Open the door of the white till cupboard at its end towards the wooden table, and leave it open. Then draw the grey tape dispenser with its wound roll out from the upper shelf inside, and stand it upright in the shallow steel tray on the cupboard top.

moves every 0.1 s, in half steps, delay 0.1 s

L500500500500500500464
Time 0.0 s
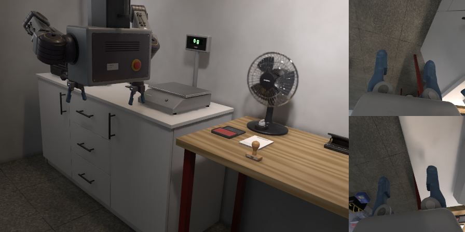C518 R455613652500600500571500570072e451497660 L384605619500600500571500570072e356515582

R487490509498500498500 L497524488501494508500
R468478524494500494500 L492560467505484518500
R450464535491500491500 L489596447508476527500
R441456540489500489500 L488612437512472529500
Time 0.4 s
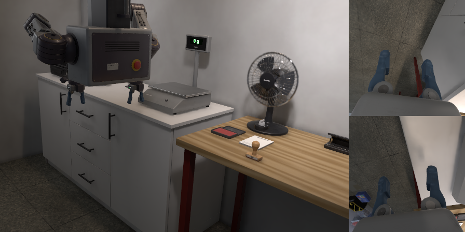C518 R452611654502600498571500570072e450495658 L383610616494600501567503574057e357516583

R439452540489500489500 L492618435518470525500
R441448538491500489500 L498618436523470520500
R441446536491498491500 L504618436525470512500e506614504
R442444532491498491500 L506618434528468508500e497628490
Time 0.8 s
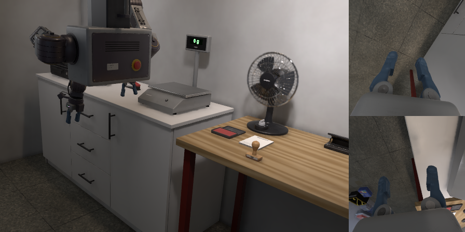C518 R441601661509599492571500571072e446488649 L382633604479597509551503586036e360534588

R442442530491500491500 L506616432528468504500e495630478
R442438526492500493500 L507616428528468502500
R444434522492500493500 L505614424528468500500
R447432521494500494500 L501610420528468500500
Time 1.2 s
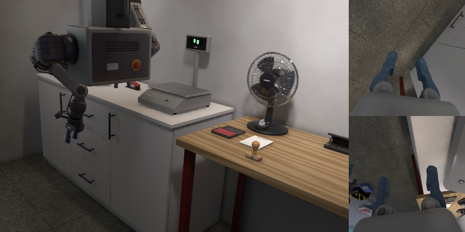C518 R431591666513598487571500571072e445484644 L383652593474595520534490593036e361555584

R451430515494500494500 L496606416530470500500
R451428513494500496500 L492602409530472502500
R455426509 L488596405530476504500
R456424505496500498500 L485590399530478504500
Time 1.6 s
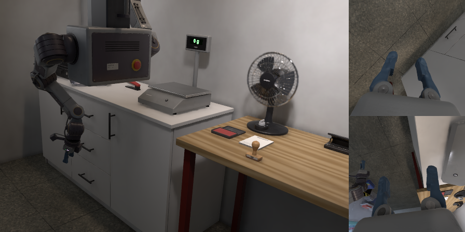C518 R423579668516597484571500571072e445481640 L382670579469590530519475595036e363572575

R460422501 L481584395532482504500
R460422497 L481576391534486504500
R464420494 L485566387538492502500
R467420490 L491554387542498501500
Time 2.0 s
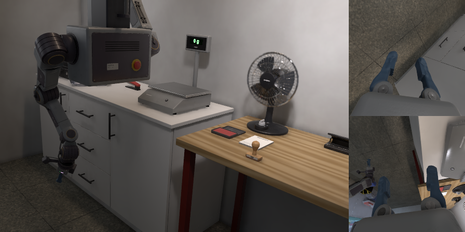C518 R417567668517597484571500571072e445479636 L379682563463583541511460591036e369583567

R469418486 L505540392544504497500
R471418484500500502500 L518526403545510491500
R479436485 L525512427535510490500
R489462491 L521504459
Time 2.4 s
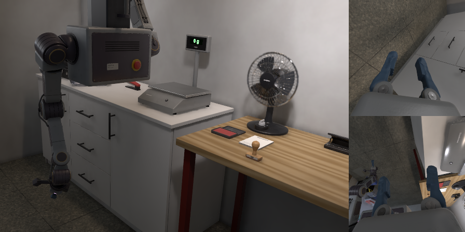C518 R412553666516597484571500571072e448476631 L380689546465571562512438578036e380595550

L511500485510502497500
R498496502
hold
hold
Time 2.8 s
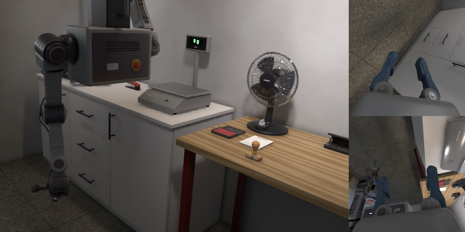C518 R411550665516597484571500571072e449475630 L382689543468567567512433573036e385597542

hold
B499501495
B498501488
B496502479
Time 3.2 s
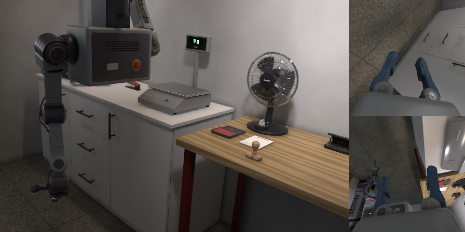C518 R412550665516597484571500570072e449475630 L382689543469567567513433573036e384597542

L500500500 B495504470
B493505462
B492506454
B490507447
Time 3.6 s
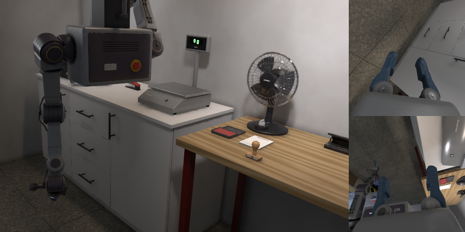C518 R422550664514597482577500563072e455475626 L381689545475567570519433572036e383597544

B489508440
B488508434
B488509429
B487510424
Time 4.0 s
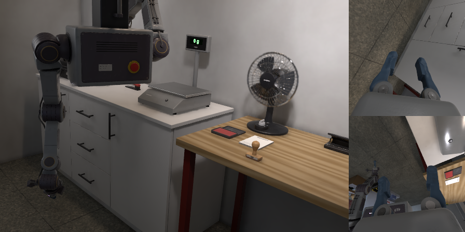C518 R444550658510597480589500546072e469475614 L380689550490567573533433566036e381597549

B486511420
B486511417
B485511415
B485511413
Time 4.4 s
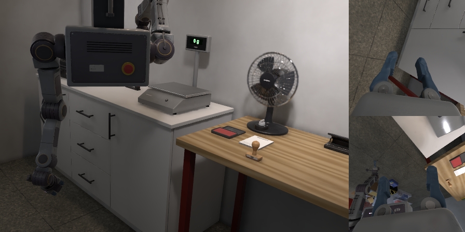C518 R464550649506597478596500527072e479475602 L379689556505567574546433558036e381597553

B485511413
B485512413
B485512414
B486511416
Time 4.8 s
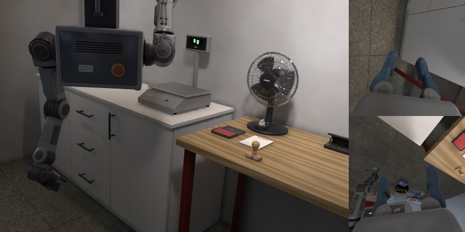C518 R485550631500597477600500502072e488475583 L380689563523567570559433545036e381597560

B486510420
B487510424
B487509428
B488509433
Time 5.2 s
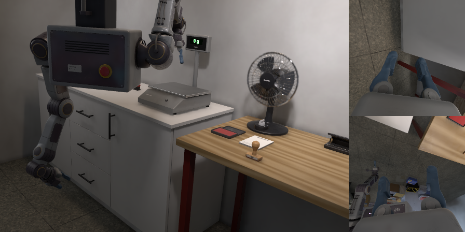C518 R501550611495597478598500480072e492475563 L383689569539567563568433530036e383597566

B489508440
B491507446
B492506453
B493505461
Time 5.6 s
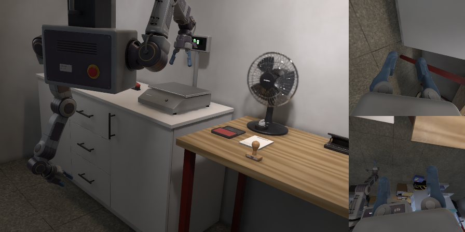C518 R509550595491597479593500463072e492475548 L385689572549567556572433518036e385597570

B494503470
B496502478
B498502486
B500500493
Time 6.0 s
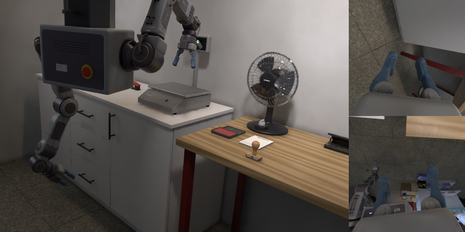C518 R512550586490597480590500456072e491475539 L387689574553567552573433512036e386597571

B505496490
B514490478
B523482462
B531475448
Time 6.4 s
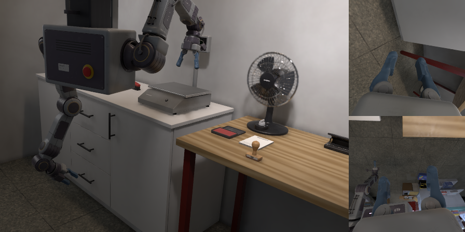C518 R517550584489597480588500452072e493475538 L392689577555567549574433509036e390597574

B537470437
B542466429
B544463425
B545462424
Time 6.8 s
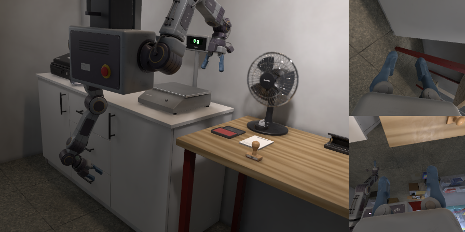C518 R545550573485597483577500437072e511475533 L420689590564567538574433495036e416597586

L503500496 B543464426
B539467432
B534472441
B528478453
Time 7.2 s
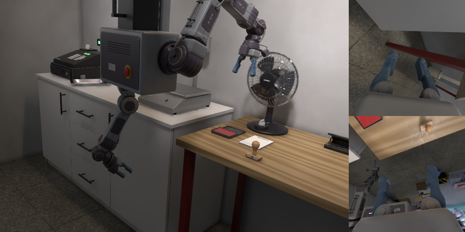C518 R573550555482597486563500422072e532475522 L455689597570567524571433480036e450597594

B520485467
B510492483
hold
hold
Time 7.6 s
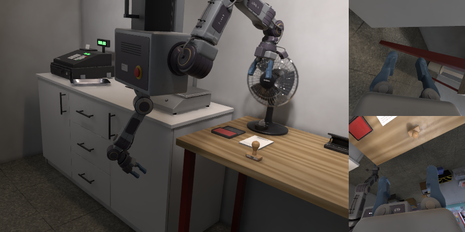C518 R583550546481597488556500417072e541475516 L469689598572567519569433474036e467597596

hold
hold
hold
hold
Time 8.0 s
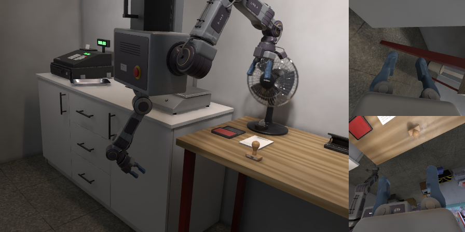C518 R582550547481597487556500417072e541475516 L468689598572567519569433474036e466597596

hold
E506500
E523498
E548496
E577494
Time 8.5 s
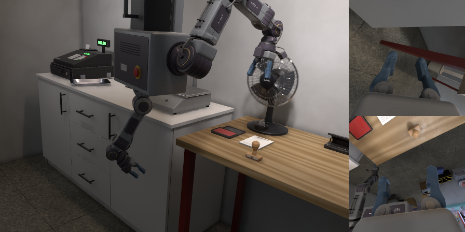C518 R582550547481597487556500417072e541475516 L468689598572567519569433474036e467597596

E606492
E631490
E651489
E666488
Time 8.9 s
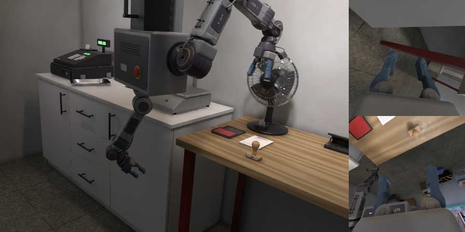C518 R582550547481597487556500417072e541475516 L468689598572567519569433474036e467597596

E675487
E678487
E674487
E663488
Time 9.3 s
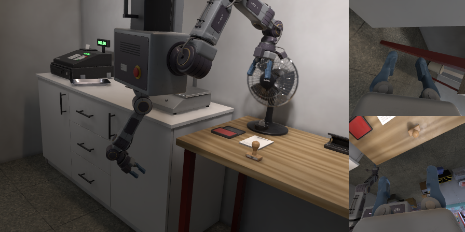C518 R582550547481597487556500417072e541475516 L468689598572567519570433474036e467597596

E647489
E625491
E599493
E569495
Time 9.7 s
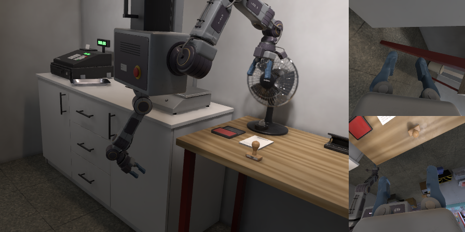C518 R582550547481597487556500417072e541475516 L468689598572567519570433474036e467597596

E540497
hold
hold
hold
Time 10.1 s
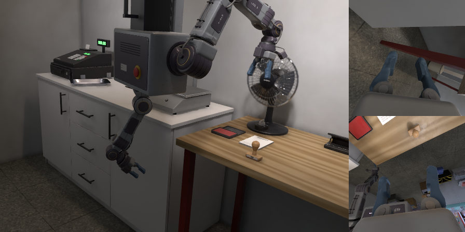C518 R582550547481597487556500417072e541475516 L468689598572567519569433474036e467597596

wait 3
R500498500 L500498500
R500486500e500486500 L500486500e500486500
R500472500e500472500 L500472500e500472500
R500460500e500458500 L500460500e498458499
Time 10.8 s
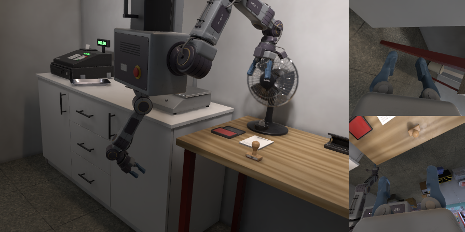C518 R582550547481597487556500417072e541475516 L468689598572567519570433474036e467597596

R500462500e502460501 L500462500e496460499
R500474500e502472501 L500474500e498472499
hold
hold
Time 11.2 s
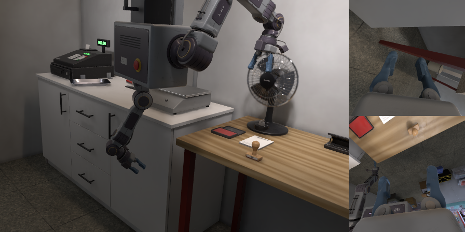C518 R582543547481597487556500417072e541468516 L468682598572567519569433474036e466590596

hold
hold
L476480536510504501500
L454462571518508502500
L433448602526510504500
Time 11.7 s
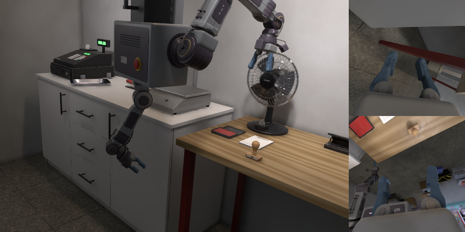C518 R582543546481597487556500417072e541468516 L467682598572567519569433474036e467590596

L428444611526510504500
L426444611525510506500
L426444611523512507500
L426444613522512509500
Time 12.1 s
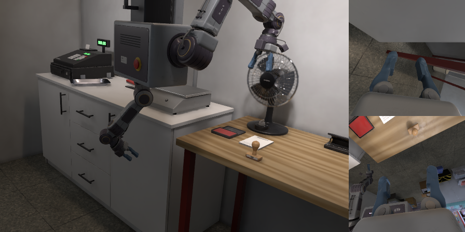C518 R582543547481597487556500417072e541468516 L456673615571566524570440461036e467589604

L426444613522510511500
L426444613519508512500
L426444613518508514500
L426444613518506516500
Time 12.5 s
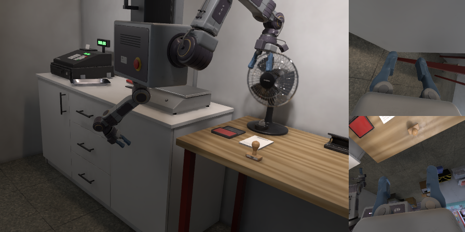C518 R582543547481597487556500417072e541468516 L443664634568568528570450450036e463588612

L424444610517506520500
L424444610516504522500
L424444610517502525500
L424444612518500529500
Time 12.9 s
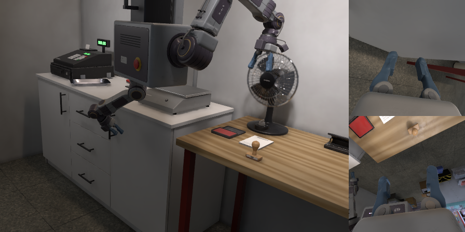C518 R582543547481597487556500417072e541468516 L429653655561573532573464442036e456585621

L424444610517498531500
L424446610517498533500
L426448604516496535500
L434454594517496533500
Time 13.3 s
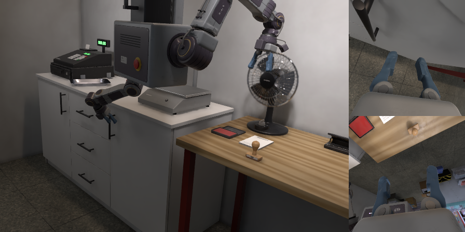C518 R582543547481597487556500417072e541468516 L418645671549578538577480440036e452582626

L446462577514494530500
L465476550
L482488524505496510500
hold
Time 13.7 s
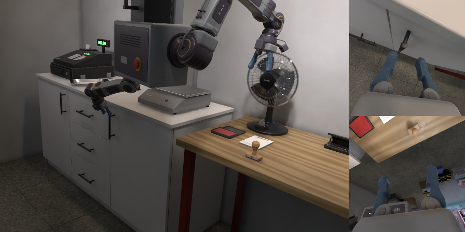C518 R582543547481597487556500417072e541468516 L408638684535582545580498440036e448579630

hold
hold
L512532516
L523564533
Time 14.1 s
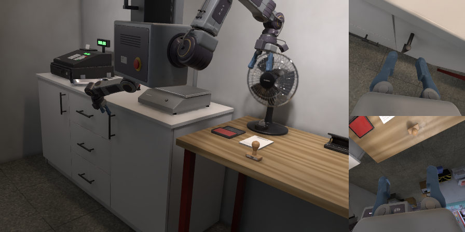C518 R582543547481597487556500417072e541468516 L407638685533582546581500441036e448579631

L531580541
L529574539
L524558531
L519546525
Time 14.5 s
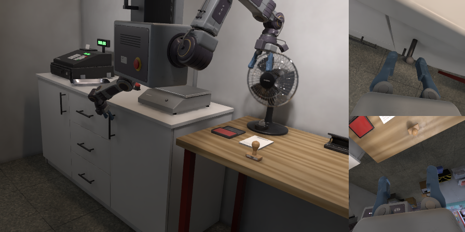C518 R582543547481597487556500417072e541468516 L411649691534582546581499441036e443578631

hold
L506512508
hold
hold
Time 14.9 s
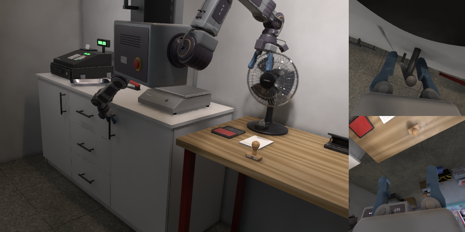C518 R582543547481597487556500417072e541468516 L414654694534582546581500441036e436575632

hold
L500502500500500500464
hold
hold
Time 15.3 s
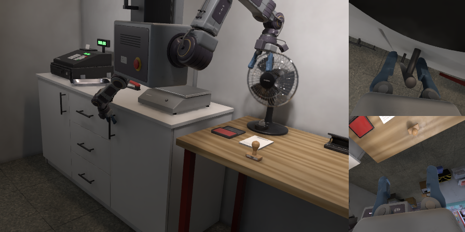C518 R582543547481597487556500417072e541468516 L414655694533582546581500441035e436575632

hold
hold
hold
hold
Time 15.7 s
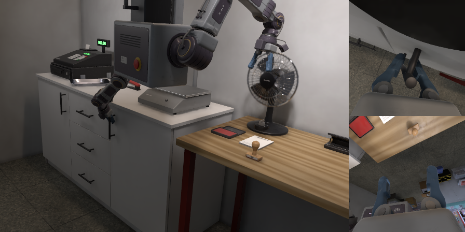C518 R582543547481597487556500417072e541468516 L414655694533582546581500441000e436575632

hold
hold
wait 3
L488498484500498500500
L476498469500496500500
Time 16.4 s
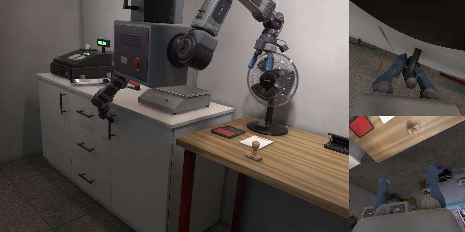C518 R582543547481597487556500417072e541468516 L414655694533582546581500441000e436575632

L462496450500494500500e518524476
L452498434500492500500e514524471
L442500414499490502500
L433502396500488500500
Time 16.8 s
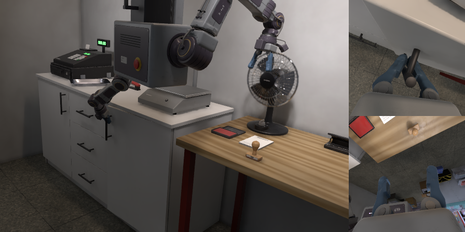C518 R582543547481597487556500417072e541468516 L409654688532582547583500444000e439578629

L433504384500484500500
L433504375498482499500
L440504373498480499500
L459504407498484499500
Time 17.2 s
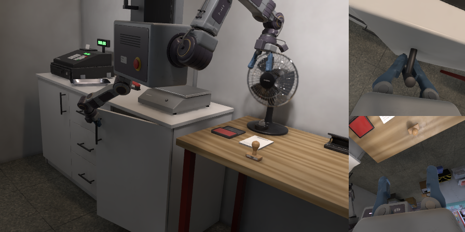C518 R582543547481597487556500417072e541468516 L396654668527582550588500452000e440583623

hold
hold
L499500502
hold
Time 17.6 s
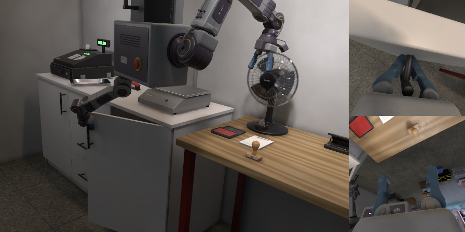C518 R582543547481597487556500417072e541468516 L392654659525582551590500457000e440583621

hold
L493500483500498500500
L488500467500494500500
L479500443500490500500
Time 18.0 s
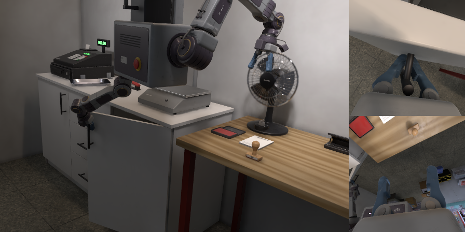C518 R582543547481597487556500417072e541468516 L392654658524582551590500457000e440584621

L475500427500486500500
L471502407500482500500
L470502391500478500500
L472502378500474500500
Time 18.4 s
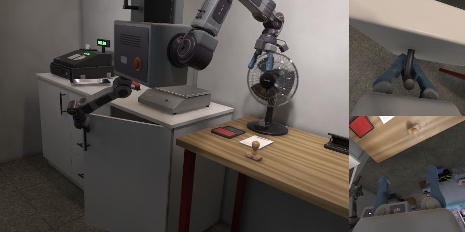C518 R582543547481597487556500417072e541468516 L388654647521582553593500464000e440584619

L475502368498472499500
L481500365498470499500
L486500363498468499500
L492500363500466500500
